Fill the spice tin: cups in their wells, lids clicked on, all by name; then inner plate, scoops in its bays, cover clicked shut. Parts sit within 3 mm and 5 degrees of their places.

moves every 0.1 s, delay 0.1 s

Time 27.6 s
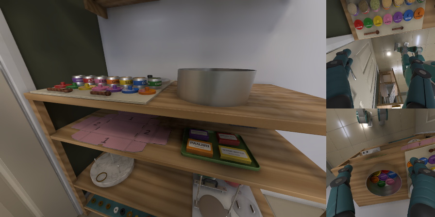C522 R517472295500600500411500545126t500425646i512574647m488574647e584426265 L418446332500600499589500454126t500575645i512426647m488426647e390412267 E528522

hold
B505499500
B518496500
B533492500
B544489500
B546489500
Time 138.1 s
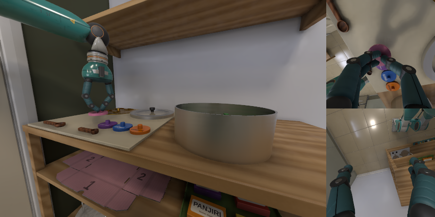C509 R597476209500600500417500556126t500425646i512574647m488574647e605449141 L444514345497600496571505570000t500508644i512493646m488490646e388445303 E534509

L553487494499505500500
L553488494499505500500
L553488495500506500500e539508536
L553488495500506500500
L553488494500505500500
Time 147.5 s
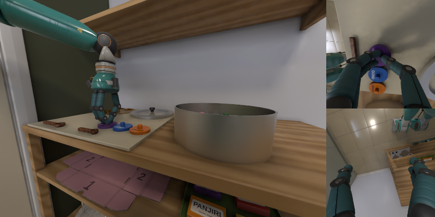C509 R597476209500600500417500556126t500425646i512574647m488574647e605449141 L454523339498600495536505593002t500509645i512492646m488488647e391447308 E534509

L503477500
L516471497
L531472493
L543476490t500489495i500504499m500512496
L550480488t500492496i500502499m500510496
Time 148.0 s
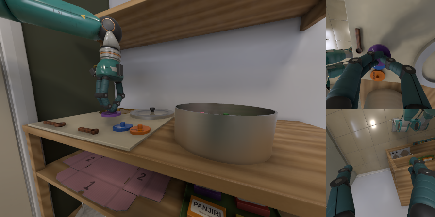C509 R597476209500600500417500556126t500425646i512574647m488574647e605449141 L461511338498600495536505593000t500508644i512498643m488489647e393447311 E534509

L552481487499500500500e539508537
L552482487i500502499e545503534
L553484488e548502531
L553489487e551501527
L553493487
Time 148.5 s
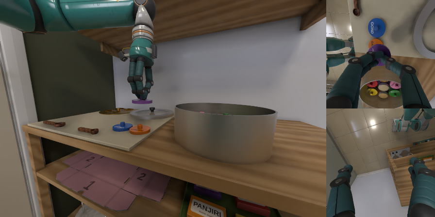C509 R597476209500600500417500556126t500425646i512574647m488574647e605449141 L488501331498600495537505593000t500508644i512498644m488488647e415451330 E534509

L554497487
L555500487
L554501487
L552500487
L548501488
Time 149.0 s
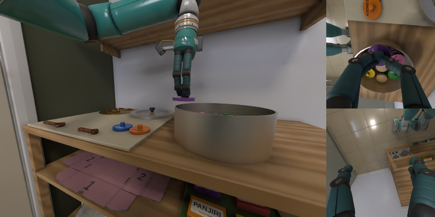C509 R597476209500600500417500556126t500425646i512574647m488574647e605449141 L517499324498600495536506593000t500508644i512498644m488488647e445452339 E534509

L538509491t500490496
L527518494
L513524497e512508501
L504524499m500511496
L500516500
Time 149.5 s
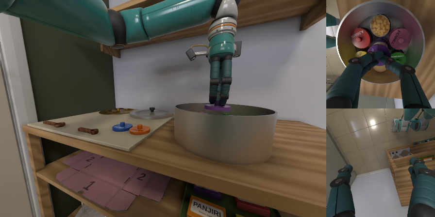C509 R597476209500600500417500556126t500425646i512574647m488574647e605449141 L535506320498600495536506593000t500507645i512498644m488488647e463455339 E534509

hold
hold
hold
hold
L499503500
L498507500
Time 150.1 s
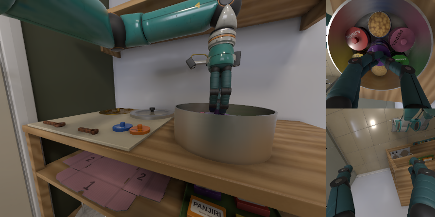C509 R597476209500600500417500556126t500425646i512574647m488574647e605449141 L535510320498600495536506593000t500507645i512498644m488488647e463457340 E534509

L498509500
L499509500
L500509500
L500508500
L500505500
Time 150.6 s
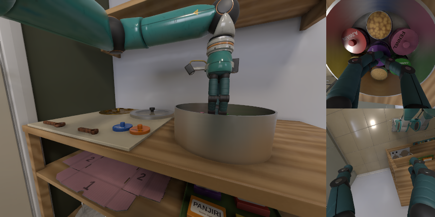C509 R597476209500600500417500556126t500425646i512574647m488574647e605449141 L534514320498600495536506593000t500507645i512498644m488488647e462459340 E534509

Lt500490495i500504499m500512495
Lt500488494i500505498m500514495
Lt500487493i500506497m500515494
hold
L500506500
L500509500i500505498
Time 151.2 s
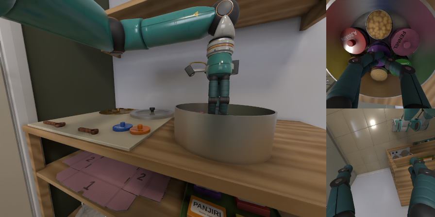C509 R597476209500600500417500556126t500425646i512574647m488574647e605449141 L534515320499600495537505593000t500507644i512499643m488488647e462460340 E534509

L500511500
L500513500
L500514500
L500516500
L500517500
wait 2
L499509499t500490496i500503499m500513496
L499502499t500499499i500494501m500505498
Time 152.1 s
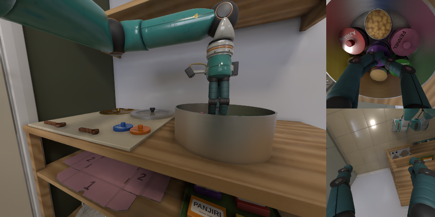C509 R597476209500600500417500556126t500425646i512574647m488574647e606449141 L535515320499600495537505593000t500507643i512499643m488488646e462460341 E534509

L500500500t500509501i500485503m500496500
L500498500t500513501i500482503m500493500
Lt500514502i500480504m500494500
L500496499t500512502i500482503m500495500
L500487499t500505501i500490501m500498500
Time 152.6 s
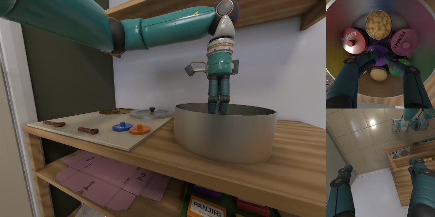C509 R597476209500600500417500556126t500425646i512574647m488574647e605449141 L534515320498600495537506593017t500517645i512486646m488482646e462460340 E534509

L500478500t500500501i500499500m500500501
L497474501t500498500i500503500m500501500
L492475501i500501500
L482483502i500502500
L472492504i500501500m500499500
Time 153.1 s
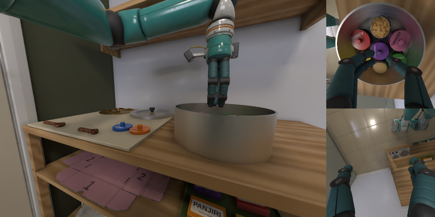C509 R597476209500600500417500556126t500425646i512574647m488574647e605449141 L533504320498600495536505593024t500521646i512479647m488481647e461455339 E534509

L461498506
L453500507t500501500i500499500e451494497
L449500507i500499500m500499500e447496494
L448499507t500502500m500499500e446498490
L448500507t500501500m500499500e446496485
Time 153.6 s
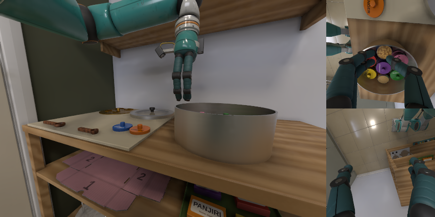C509 R597476209500600500417500556126t500425646i512574647m488574647e605449141 L512502323499600495537505593025t500521646i512479647m488480647e439453338 E534509

L449502507t500501500i500499500m500499500
L453509507m500499500
L460517506
L476523503
L491523501
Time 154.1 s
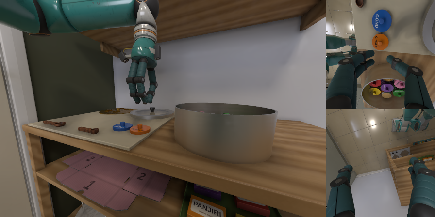C509 R597476209500600500417500556126t500425646i512574647m488574647e606449141 L486505327499600495537505593027t500523646i512478647m488479647e412451328 E534509

L499515501
L500505501
hold
hold
hold
L500508500t500499500i500501500m500501500
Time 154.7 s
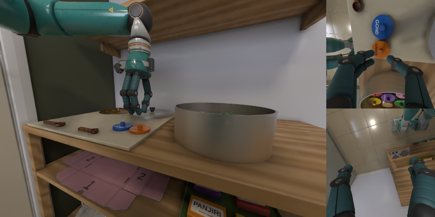C509 R597476209500600500417500556126t500425646i512574647m488574647e605449141 L483512327498600495537506593028t500523646i512478647m488478647e409452327 E534509

L500515501t500496500i500504500m500504500
L499519501t500496499i500503499m500503499
L499518500t500497500i500503500m500503500
L500516500t500495500i500505500m500505500
L500513500
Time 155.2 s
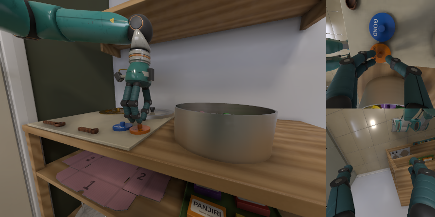C509 R597476209500600500417500556126t500425646i512574647m488574647e605449141 L483519327498600495537506593021t500519645i512481646m488481646e410454328 E534509

L500508500t500495500i500505500m500505500
Lt500495500i500505500m500505500
Lt500496500i500505500m500505500
Lt500495500i500505500m500500499
Lt500495500i500505500m500499500
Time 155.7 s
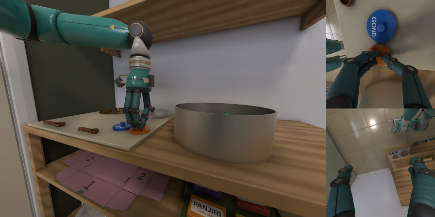C509 R597476209500600500417500556126t500425646i512574647m488574647e605449141 L483522327498600495537505593009t500513645i512488647m488487647e410455328 E534509

Lt500495500i500505500
Lt500498500i500506500
Lt500498499i500504499m500504499
Lt500492496i500508496m500509496
Lt500486493i500511494m500513495
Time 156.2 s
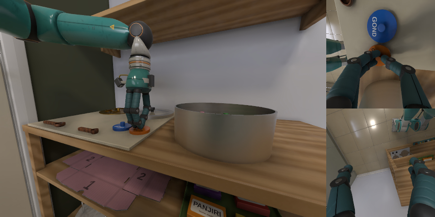C509 R597476209500600500417500556126t500425646i512574647m488574647e605449141 L483522327498600495537505593003t500509645i512491648m488486647e410455328 E534509

L499499501t500485493i500511494m500513495
L500489500t500486493i500509496m500513495
L501477500t500492496i500504499m500509497
L504466499i500503499
L509460498e509488502
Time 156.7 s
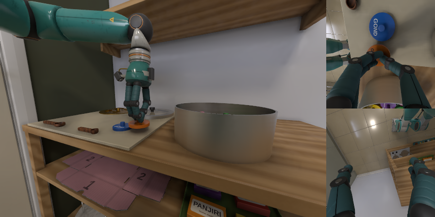C509 R597476209500600500417500556126t500425646i512574647m488574647e605449141 L484516327498600495536506593000t500506644i512498644m488486647e410454328 E534509

L520462496t500491496
L530468494
L541479492
L548489491
L551497490
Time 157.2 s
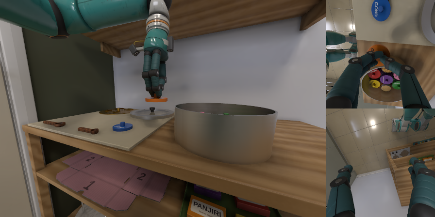C509 R597476209500600500417500556126t500425646i512574647m488574647e605449141 L499500324498600495537506593000t500506644i512498644m488486647e423451333 E534509

L551500490
L551501490
L552500490e553499503
L552500490e553496498
L551500490t500490495i500505498m500511496e550498495
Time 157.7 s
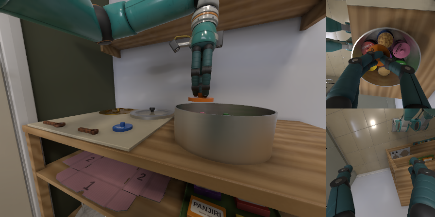C509 R597476209500600500417500556126t500425646i512574647m488574647e605449141 L523499319498600495536506593000t500506644i512498644m488486647e453452339 E534509

L548501490t500488494i500506497m500513495
L544502491t500490495i500504498m500511496
L534510493t500491496i500503499m500510497
L523519496
L511524498
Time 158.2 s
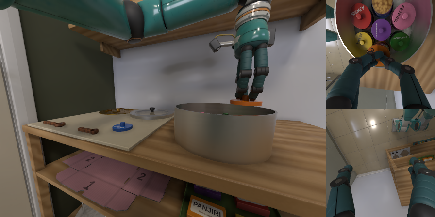C509 R597476209500600500417500556126t500425646i512574647m488574647e605449141 L549502314498600495537506593000t500506644i512498644m488486647e477453336 E534509

L503523500
L500514500i500504498m500511496
hold
hold
hold
hold
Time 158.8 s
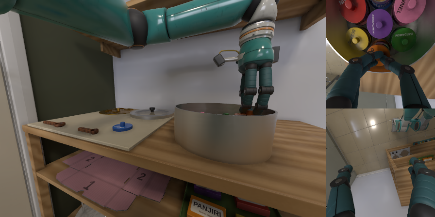C509 R597476209500600500417500556126t500425646i512574647m488574647e605449141 L551510314498600495536506593000t500506645i512498645m488486647e479457336 E534509

L499504502
L499507503
L500509502
L500509501
L500509500
L500508500
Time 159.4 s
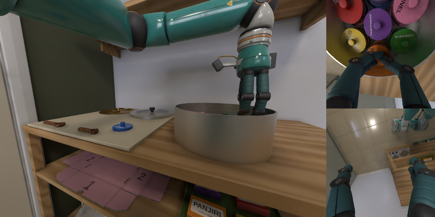C509 R597476209500600500417500556126t500425646i512574647m488574647e605449141 L551513315498600495537506593000t500506645i512498645m488486647e479459336 E534509

L500505500
Lt500490495
Lt500488494i500505497m500512495
Lt500487493i500506497m500514495
L500504500t500486493i500507497
L500506500
L500509500
L499512500500500501500
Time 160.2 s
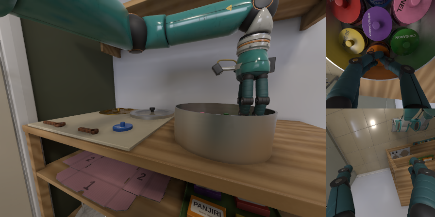C509 R597476209500600500417500556126t500425646i512574647m488574647e605449141 L551515315499600495537505593000t500506644i512498644m488487647e479460336 E534509

L500514500
L500515499
L500516499
L500517499
L500518499
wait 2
L500510499t500490495i500504498m500513496
L500503499t500500498i500496500m500506498
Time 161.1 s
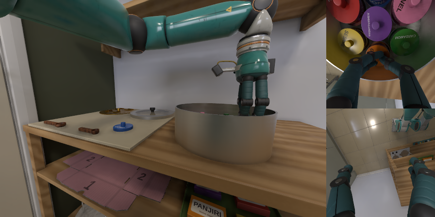C509 R597476209500600500417500556126t500425646i512574647m488574647e606449141 L551515315499600495537505593000t500505644i512499644m488486646e479460337 E534509

L500500499t500511501i500486502m500498500
L500499499t500514502i500483503m500495501
L500498499t500514502i500480503m500494500
L500496499t500511502i500481503
L500487500t500507501
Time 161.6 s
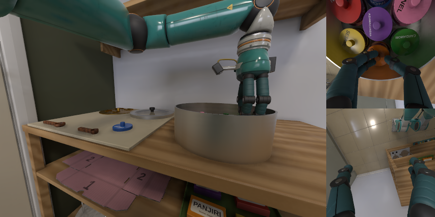C509 R597476209500600500417500556126t500425646i512574647m488574647e605449141 L551514315498600495537506593019t500519645i512483646m488481647e479460336 E534509

L499478501t500501500i500498500m500499500
L497474501t500498500i500503500m500501500
L493475502i500505500
L484483504
L473493506i500501500m500499500
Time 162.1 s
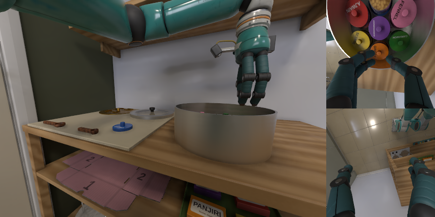C509 R597476209500600500417500556126t500425646i512574647m488574647e605449141 L548503315498600495537505593023t500521646i512480647m488481646e478455336 E534509

L462498508m500499500
L454499510t500501500
L451500511e448497506
L450501512i500499500e448496502
L449500512
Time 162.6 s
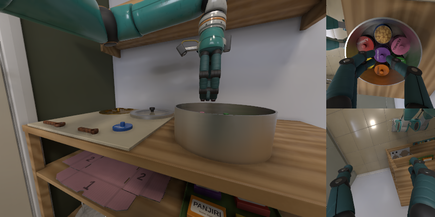C509 R597476209500600500417500556126t500425646i512574647m488574647e605449141 L526502320498600495536505593024t500521646i512480647m488480646e457453340 E534509

L449500511t500501500m500499500
L449500511
L449500512i500499500
L450500512m500499500
L450500512t500501500
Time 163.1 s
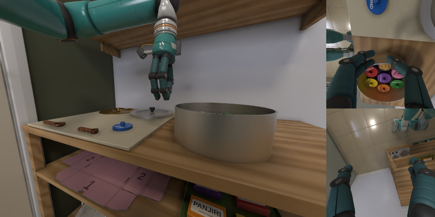C509 R597476209500600500417500556126t500425646i512574647m488574647e605449141 L498502327498600495536505593026t500522646i512479647m488479646e428452336 E534509

L449500512
L450501511i500499500m500499500
L455509510
L462518509
L477524506
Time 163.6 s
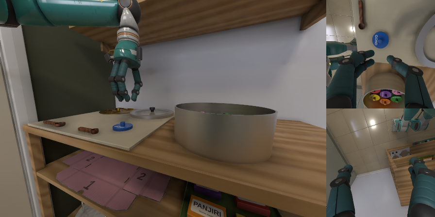C509 R597476209500600500417500556126t500425646i512574647m488574647e606449141 L473504333498600495536506593028t500523646i512478647m488478646e402450321 E534509

L491523502
L499514501
hold
hold
L500500500
hold
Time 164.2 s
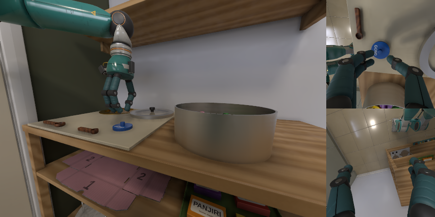C509 R597476209500600500417500556126t500425646i512574647m488574647e606449141 L469512334498600495537506593028t500523646i512478647m488478646e398449317 E534509

hold
L500508499t500497499i500502500m500501500
L500515499500499500500t500493498i500505499m500504499
L500518500t500498500i500501500m500501500
L500518500t500495499i500504499m500504499
L500516500t500499501i500503500m500502500
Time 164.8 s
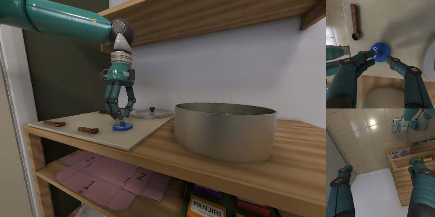C509 R597476209500600500417500556126t500425646i512574647m488574647e605449141 L469518333498600495536506593022t500519645i512481646m488480646e398450317 E534509

L500513500t500496500i500504500m500504500
Lt500497501i500504501m500503501
L500502499t500496500i500504500m500503500
Lt500496500i500505500m500504500
L500502500500500500500t500496500i500505500m500505500
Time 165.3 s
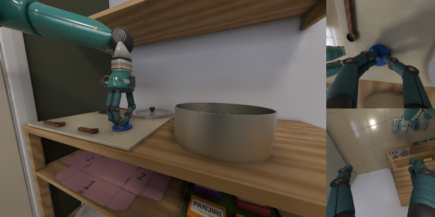C509 R597476209500600500417500556126t500425646i512574647m488574647e605449141 L469522333498600495536506593012t500514645i512486647m488484646e398451318 E534509

Lt500496500i500505500m500501500
Lt500496501i500505500m500499500
L499501500t500496501i500506500
Lt500496500i500506499
Lt500498499i500504498m500503499
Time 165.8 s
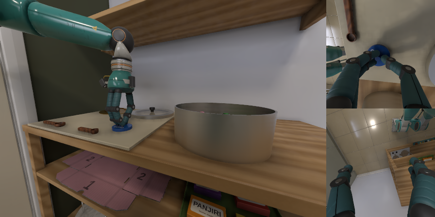C509 R597476209500600500417500556126t500425646i512574647m488574647e605449141 L469522333498600495536505593004t500509646i512491648m488484647e398451318 E534509

Lt500493496i500506497m500509497
L500500499t500487493i500510495m500513495
L500490500t500486492i500510495m500513495
L503479500t500491496i500504499m500510497
L511471498t500493497i500503499
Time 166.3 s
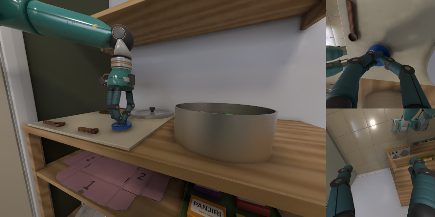C509 R597476209500600500417500556126t500425646i512574647m488574647e606449141 L469519333498600495536506593000t500506644i512497644m488485646e398451318 E534509

L522468496
L534469495i500504498e527499522
L542473493e536500527
L546477492t500492496e542501528
L547482492
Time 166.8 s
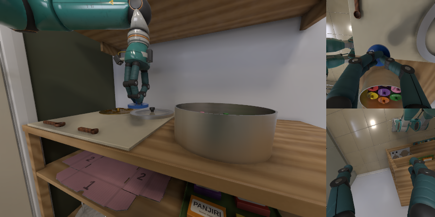C509 R597476209500600500417500556126t500425646i512574647m488574647e605449141 L484504331498600495536505593000t500506644i512498645m488485647e409450326 E534509

L549487492
L549494492
L546498492
L541500493
L532502495e532500505
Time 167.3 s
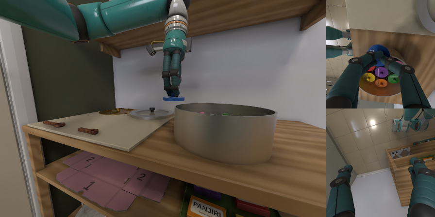C509 R597476209500600500417500556126t500425646i512574647m488574647e605449141 L507499327497600495536505593000t500506644i512498645m488485647e435453338 E534509

L522505497e522499502
L512511498
L505517499
L502521500
L500522500
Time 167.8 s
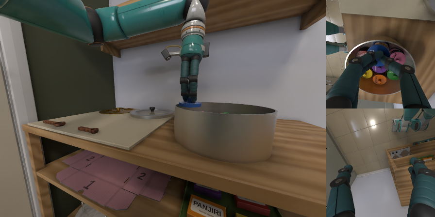C509 R597476209500600500417500556126t500425646i512574647m488574647e606449141 L518503325498600495536505593000t500506644i512498645m488485647e446453340 E534509

L500514499
L500505500
Lt500493497m500511496
hold
hold
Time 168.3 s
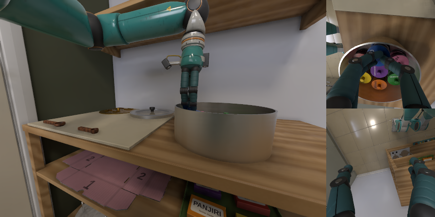C509 R597476209500600500417500556126t500425646i512574647m488574647e606449141 L519509325498600495536505593000t500506644i512498645m488486647e446456340 E534509

L500504501
L500507503
L500509503
L500509501
L500509500
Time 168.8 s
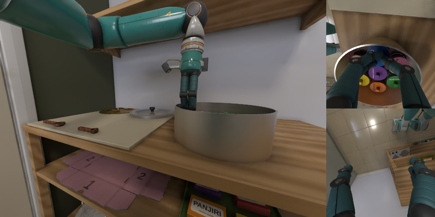C509 R597476209500600500417500556126t500425646i512574647m488574647e606449141 L519512326498600495536505593000t500506644i512498645m488486647e446457340 E534509

L500508500
L499505500
Lt500492496i500504498m500512495
Lt500490496i500505498m500513495
L500503500t500489495i500506497m500514494
L500504500t500488494i500507497
L500507500
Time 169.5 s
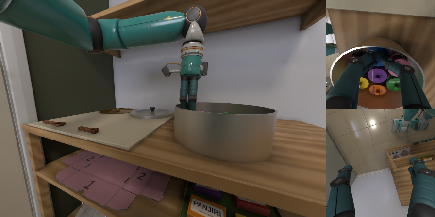C509 R597476209500600500417500556126t500425646i512574647m488574647e606449142 L519514326498600495536505593000t500506644i512498644m488486646e445459341 E534509

L499510500
L499512499
L499513499t500487494m500513496
L499514499
L499516499
L499517499
hold
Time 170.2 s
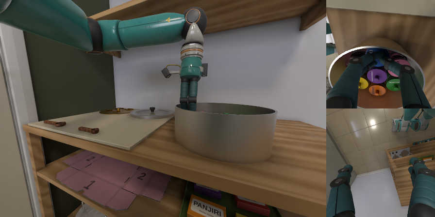C509 R597476209500600500417500556126t500425646i512574647m488574647e606449142 L519515326499600496536504593000t500505643i512499644m488485646e445459341 E534509

L499518499
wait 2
L499510499t500494497i500503498m500507498
L499503499t500501500i500501500m500501500
L499500499t500501500i500498500m500498500
L499499499t500503500i500497500m500497500
L500498499t500503500i500495500m500496500
L500496500t500509500i500487501m500492500
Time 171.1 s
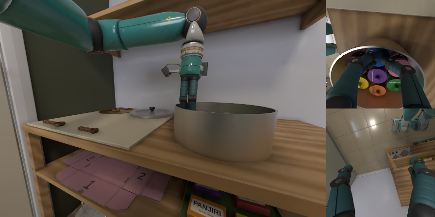C509 R597475209500600500417500556126t500425646i512574647m488574647e606449141 L519514326498600495536505593000t500507643i512498644m488483646e445459341 E534509

L500487500t500510501i500484502m500491500
L499478500t500509502i500484503m500494501
L498473502t500506502i500492502m500500501
L495474506i500498501m500504501
L488483513m500507500e487491497
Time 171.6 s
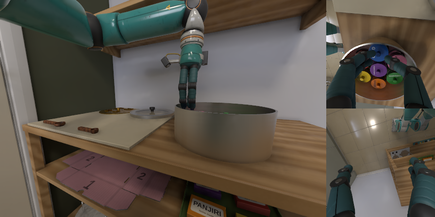C509 R597476209500600500417500556126t500425646i512574647m488574647e606449142 L518506326498600495536505593024t500518645i512480647m488474647e445456340 E534509

L480493520500501500500t500502500i500500499m500504500e479493496
L472499527i500499500
L466501533501501500500t500502500
L463500536
L462500537t500501500i500499500
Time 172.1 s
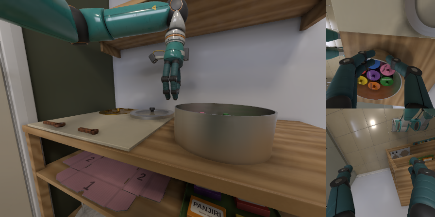C509 R597476209500600500417500556126t500425646i512574647m488574647e605449141 L506502338498600496537505593024t500521645i512480646m488480647e433454337 E534509

L462500537501501500500
L462500537t500501500i500499500m500499500
L462500537501501500500
L462500537t500501500i500499500
L462500536501501500500m500499500
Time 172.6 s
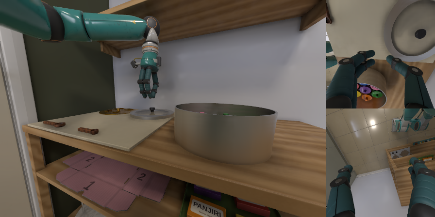C509 R597476209500600500417500556126t500425646i512574647m488574647e605449141 L486502358499600496538504592026t500522646i512479647m488479647e418454332 E534509

L462500536502501500500t500501500i500499500m500499500
L462500537
L462501537t500501500i500499500m500499500
L462501536501501500500e496499497
L463500536t500501500i500499500m500499500e500498499
